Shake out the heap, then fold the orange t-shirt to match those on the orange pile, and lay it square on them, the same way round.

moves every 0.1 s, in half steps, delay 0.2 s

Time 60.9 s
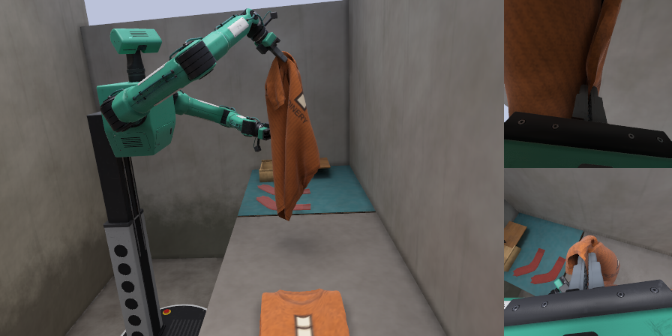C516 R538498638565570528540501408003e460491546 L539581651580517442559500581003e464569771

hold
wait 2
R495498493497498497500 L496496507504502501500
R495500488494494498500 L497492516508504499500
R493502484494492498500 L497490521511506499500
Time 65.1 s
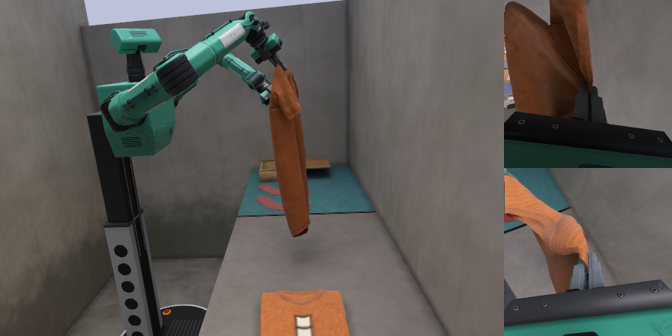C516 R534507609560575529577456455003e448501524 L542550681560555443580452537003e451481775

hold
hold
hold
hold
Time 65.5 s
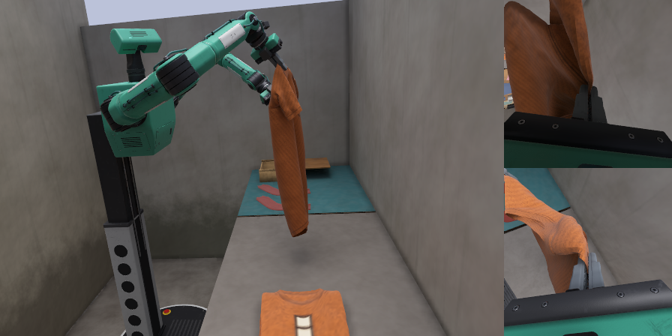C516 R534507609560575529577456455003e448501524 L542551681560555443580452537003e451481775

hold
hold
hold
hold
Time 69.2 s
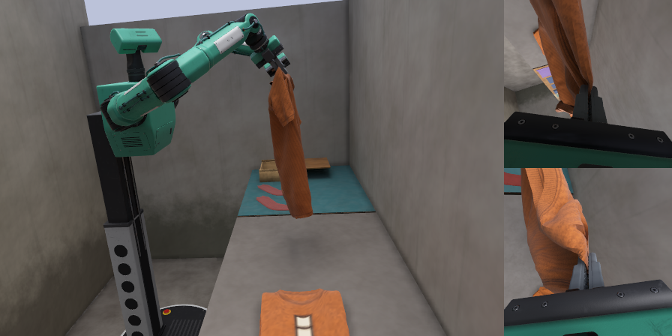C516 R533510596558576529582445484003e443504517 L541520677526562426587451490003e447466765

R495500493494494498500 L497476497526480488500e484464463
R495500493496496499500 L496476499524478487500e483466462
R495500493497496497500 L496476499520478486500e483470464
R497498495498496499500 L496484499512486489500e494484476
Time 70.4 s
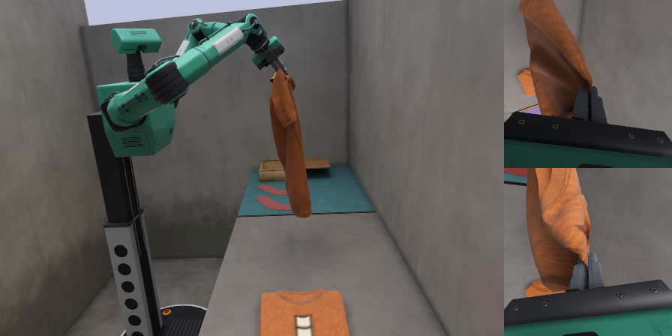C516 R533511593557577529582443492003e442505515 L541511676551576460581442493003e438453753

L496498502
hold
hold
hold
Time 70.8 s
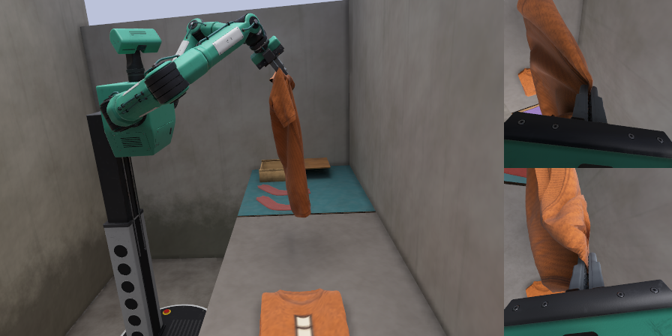C516 R533511593557577529581443492003e442505515 L541511676551576460581442493003e438453753

hold
L496498502
hold
hold
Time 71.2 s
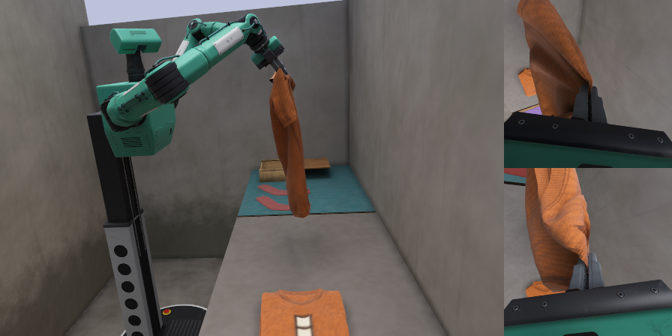C516 R533511593557577529582443492003e442505516 L541511676551576460581442493003e438453753

hold
hold
hold
hold
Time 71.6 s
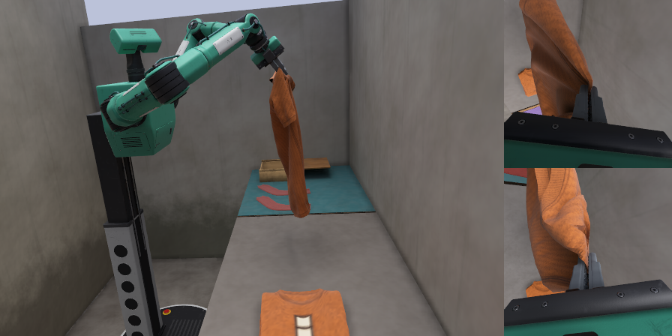C516 R533511593557577529582443492003e442505516 L541511676551576460581442493003e438453754

hold
R496498502
hold
hold
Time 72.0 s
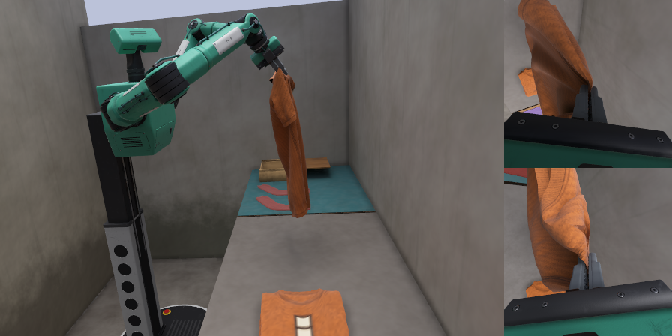C516 R533511593557577529582443492003e442505516 L541511676551576460581442493003e438453754

hold
hold
hold
hold
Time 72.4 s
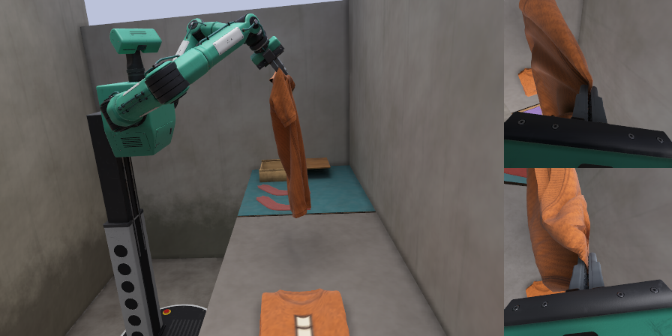C516 R533511593557577529582443492003e442505516 L541511676551576460581442493003e438453754

hold
hold
hold
hold
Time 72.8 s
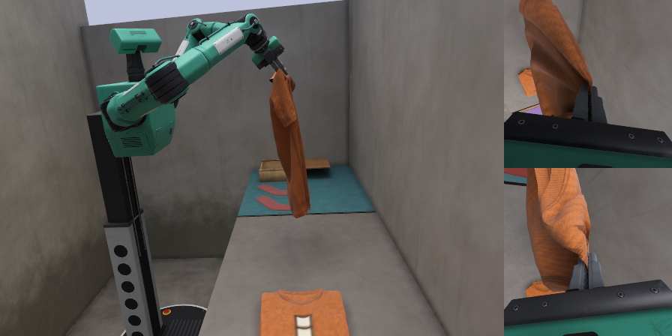C516 R533511593557577529582443492003e442505516 L541511676551576460581442493003e438453754

hold
hold
hold
hold
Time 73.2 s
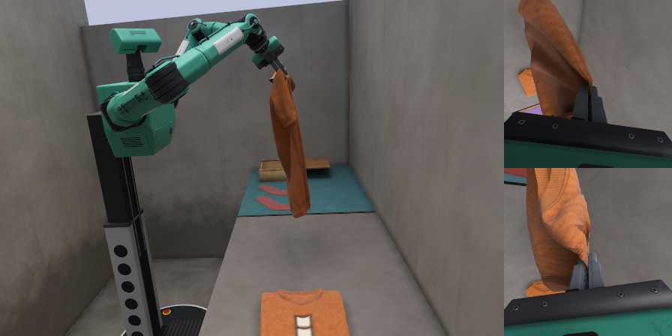C516 R533511593557577529582443492003e442505516 L541511676551576460581442493003e438453754

Le520520514
Le532540533
Le540552542
Le542556541
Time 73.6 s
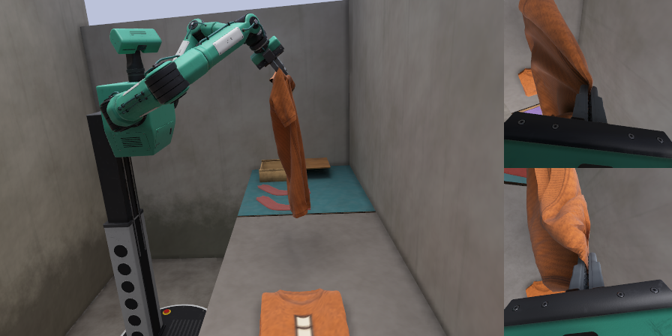C516 R533511593557577529582443492003e442505516 L541511676551576460581442493003e439454755

Le541558538
Le542562533
Le544564529
Le543566523
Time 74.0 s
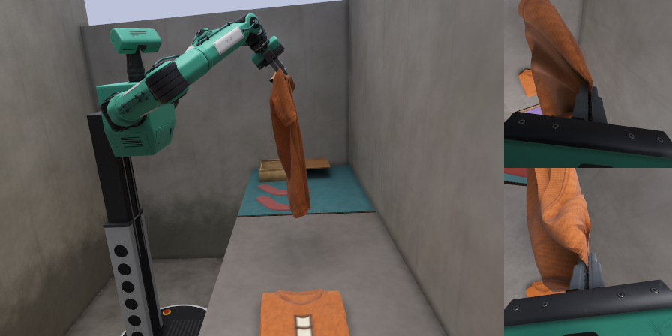C516 R533511593557577529582443492003e442505516 L541511676551577460581442493003e446465764

L497498500e543566518
L499498502500498500500e544566513
Le542566509
Le540566505
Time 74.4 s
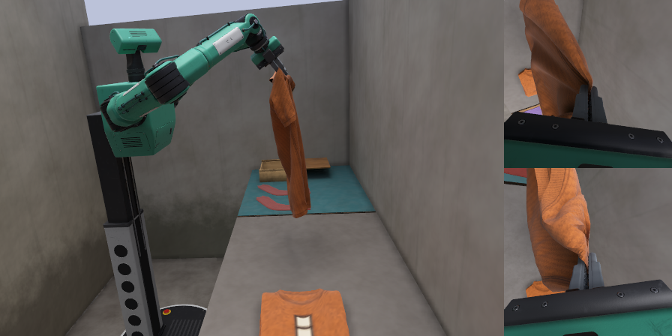C516 R533511593557577529582443492003e442505515 L541511676551577460581442493003e454479771

Le538568501
Le538564496
L497498500e528548495
Le515522495
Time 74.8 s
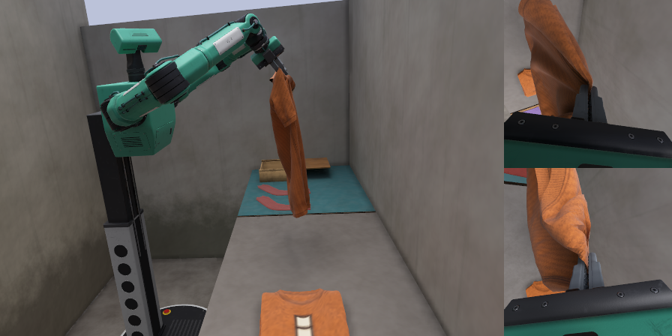C516 R533511593557577529582443492003e442505515 L541511676551577461582443494003e462493773

hold
hold
L494498500
hold
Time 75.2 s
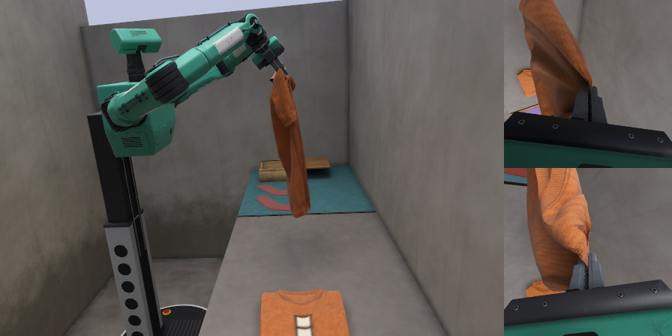C516 R533511593557577529582443492003e442505515 L541511676551577460582443494003e465499773

hold
hold
hold
hold
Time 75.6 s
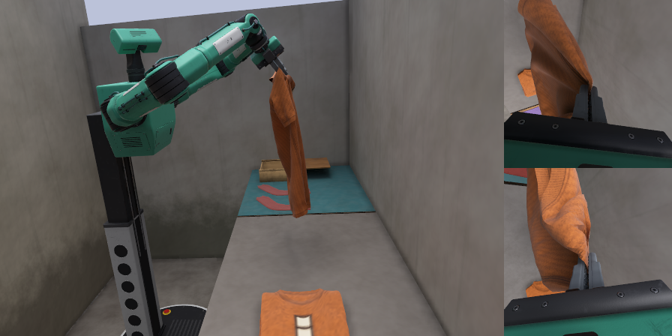C516 R533511593557577529582443492003e442505515 L541511676551577461582443494003e465499773

R494440492493506515500 L496440505511496512500
R493390486486510525500e528416566 L496390507520494522500
R491414492490508518500 L493412505514496517500
R493490496497504513500 L493488502507500511500
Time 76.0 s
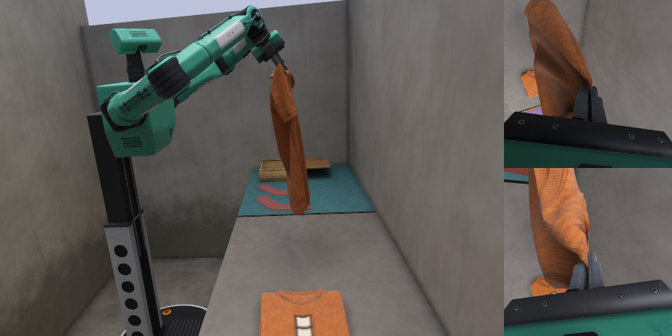C516 R533507592554580526584446492003e443502518 L541507676548579463584446493003e466496770

R497614500501500535500 L499612502504500535500
R502700501505500559500e545578509 L504702501506500560500
R508658499505500546500e532560509 L510660501505500546500
R507540498501500514500e510514506 L506540500502500513500
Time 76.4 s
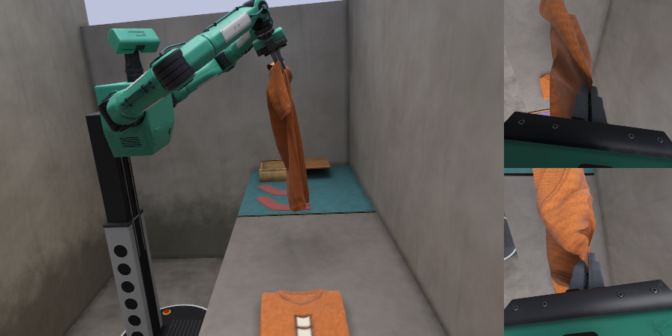C516 R531512591533592522594468490003e448498524 L540512677528592471594468490003e470492762

R489382501496500473500e485454505 L489382501498500472500
R472282502494500448500e471416509 L472282502494500448500e462418499
R467328501495500459500e481438513 L466330506495500459500e474438494
R483456501499500489500e502488510 L485456503499500489500
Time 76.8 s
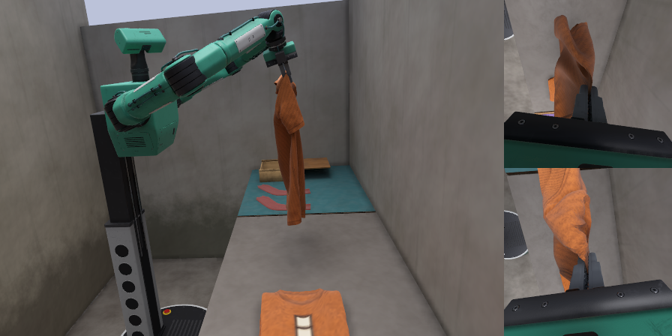C516 R535510591532592523595469490003e450501525 L544511677527592471595469490003e472496761

R518620500504500527500e527550502 L520620498502500528500
R537720497506500552500e541586501 L535720496504500554500
R529670496505500541500 L529670496505500541500
R504538498501500511500 L506538500502500510500
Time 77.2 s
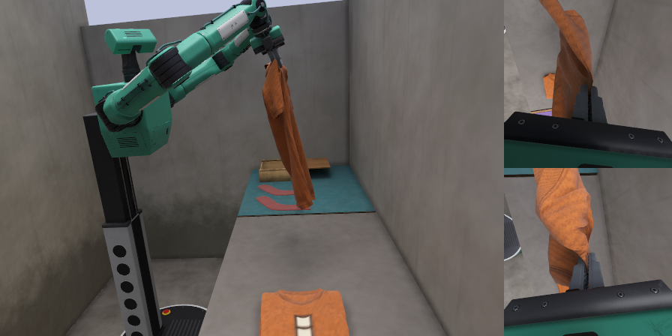C516 R529511592532592523595470490003e448497526 L538511677526592471595470490003e470492760

R472374502496500471500 L472374502496500471500
R456274505493500447500e471416509 L455276506494500445500e462420502
R463326503495500459500e481432516 L462328507495500459500
R492460501498500490500 L490460502499500492500
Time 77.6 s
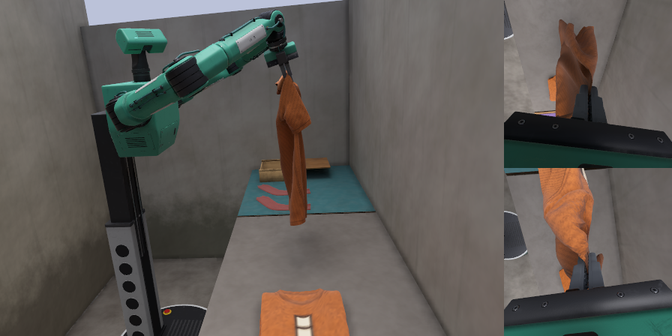C516 R535510591533592523594469490003e450501524 L544510677527592471594469490003e472496761

R531628497502500528500 L532626496504500529500
R544724495507500553500e541590498 L545724494506500552500
R529672496505500541500e524564497 L531672495505500541500
R500536500501500511500 L500538500501500511500
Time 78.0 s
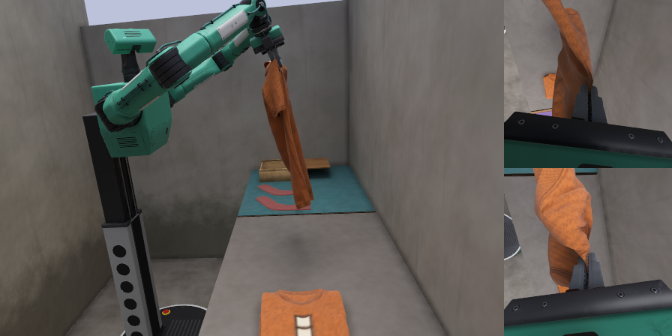C516 R530511592531592522595470490003e448497526 L538511677526592472595470490003e470492760

R466370503496500471500 L466372506496500471500e478450505
R455274504494500445500 L454274508494500445500e463416500
R463326503495500459500 L464326506495500459500
R494460500499500492500 L496460499499500492500
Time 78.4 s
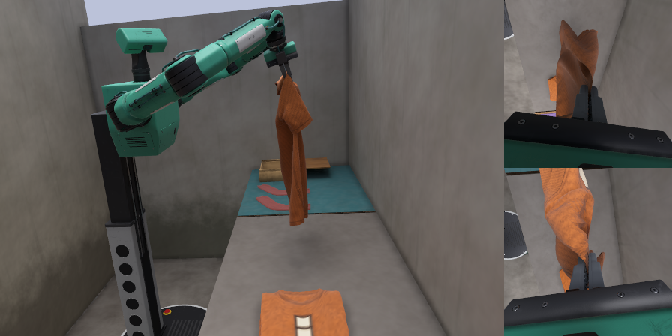C516 R536518591527593523596475490003e449501524 L545518676522593472596475490003e472496762

R535620496503500534500 L536618494504500532500
R546710495506500560500e545576512 L545708494506500560500
R528656498504500545500e530558507 L529656496505500546500
R497548500501500517500e510520503 L499550502501500517500
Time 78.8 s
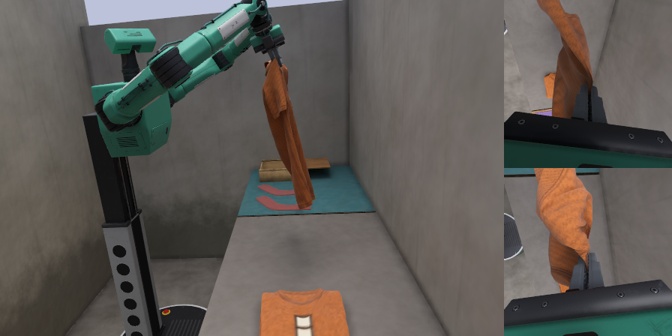C516 R530510591529593523596472490003e449497526 L539510677524593472595472490003e470492760

hold
hold
hold
hold
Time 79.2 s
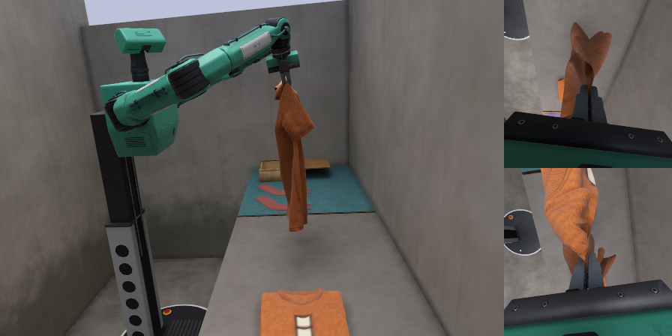C516 R533524591516596524599486490003e452504526 L542524677511596473598486489003e474499759

hold
hold
B501502498
B500510489
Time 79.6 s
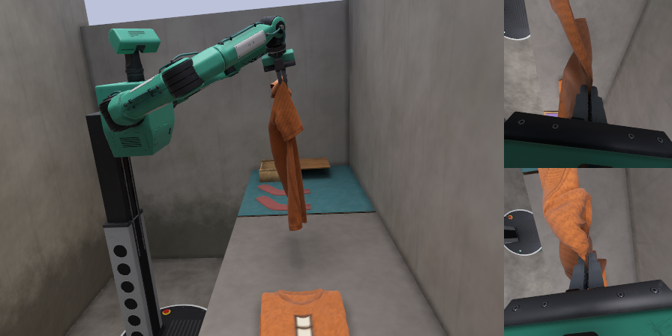C516 R533524591516596524599486490003e452504527 L542524677511596473598486489003e475499758

B499523474
B499536460
B499547448
B500555440
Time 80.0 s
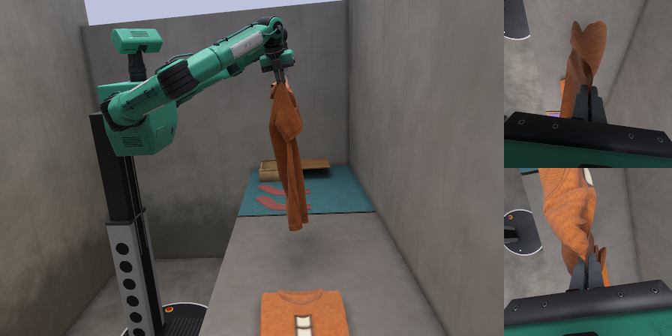C516 R530524588517596524598486486003e448503528 L542523674510596473598486486003e479499760

B501560434
B501561432
B500559434
B500554439
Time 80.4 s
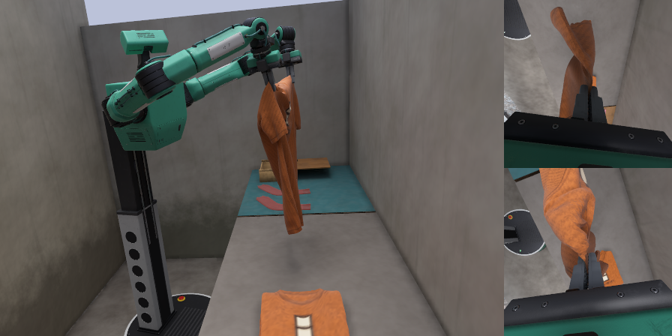C516 R519523585521596520593486467003e429504539 L548524666504596471593486466003e499499761

B500546448
B500536460
B499523474
hold
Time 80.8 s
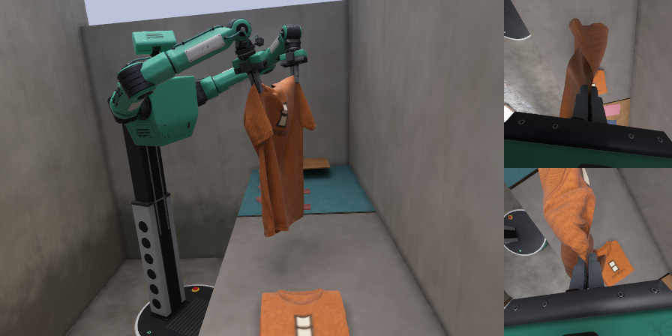C516 R507523582524596516586486451003e410504553 L550523657499596471586486451003e520499758

hold
hold
hold
hold
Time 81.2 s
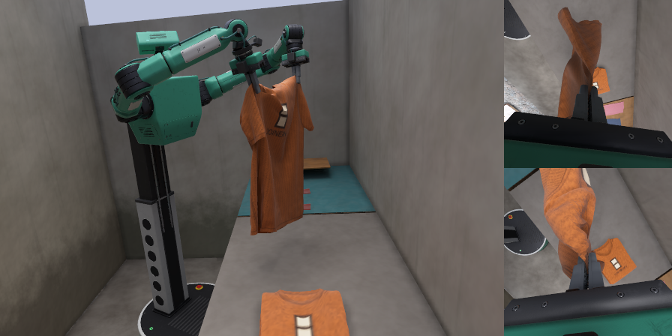C516 R506524581525596515585486449003e405504557 L551524655498596471584486448003e525499757

hold
hold
hold
L496498499
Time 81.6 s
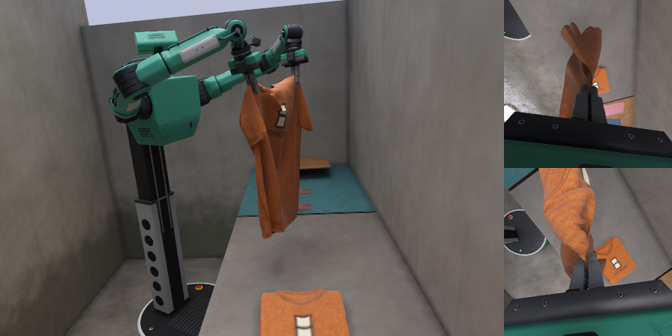C516 R505523581525596515585486449003e405504557 L550523654498596471584486448003e525499757

hold
hold
hold
hold
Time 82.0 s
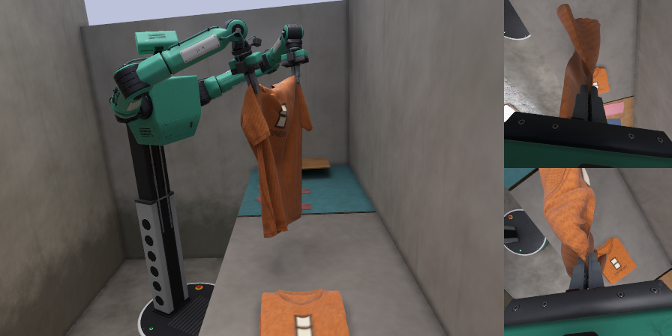C516 R506523581525596515585486449003e406504557 L550524655498596471584486448003e525499757

hold
hold
hold
hold
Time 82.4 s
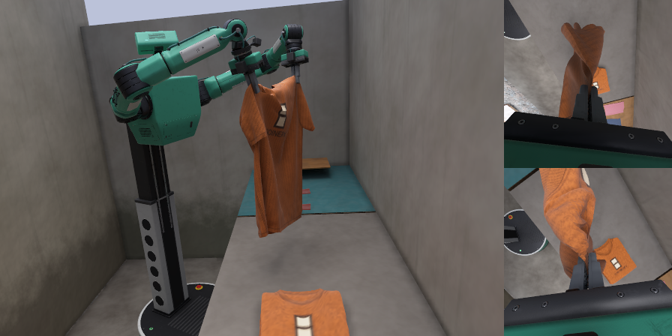C516 R506523581525596515585486449003e406504557 L550524655498596471584486448003e525499757

hold
hold
L497498503
hold
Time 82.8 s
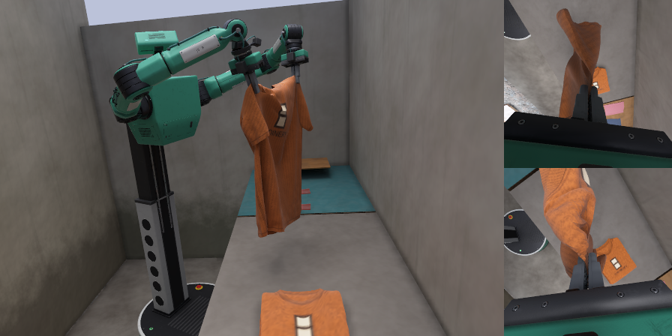C516 R505523581525596515585486449003e406504557 L550523655498596471584486448003e525499757

hold
hold
hold
hold
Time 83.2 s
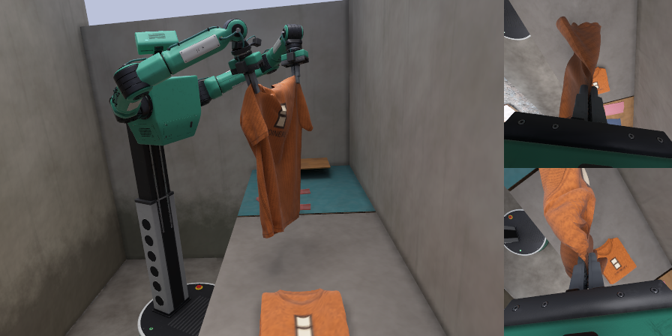C516 R506523581525596515585486449003e406504557 L550524655498596471584486448003e525499757

hold
hold
hold
hold
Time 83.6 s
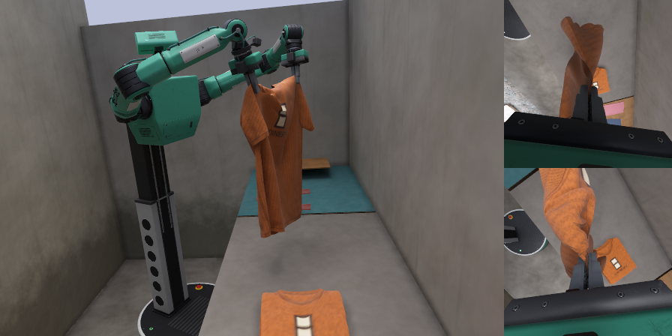C516 R505523581525596515585486449003e406504557 L550524655498596471584486448003e525499757

hold
hold
hold
hold
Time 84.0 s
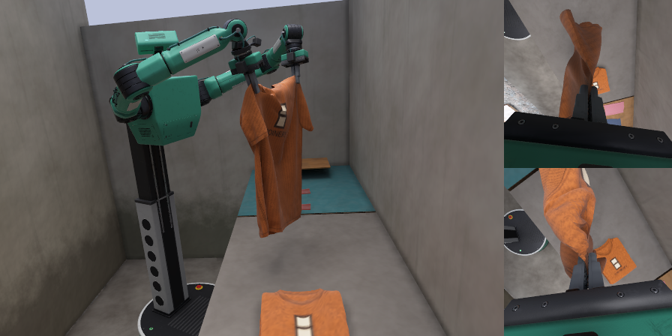C516 R506523581525596515585486449003e406504557 L550524655498596471584486448003e525499757

hold
hold
hold
R494498513500504500500 L501498508503502500500
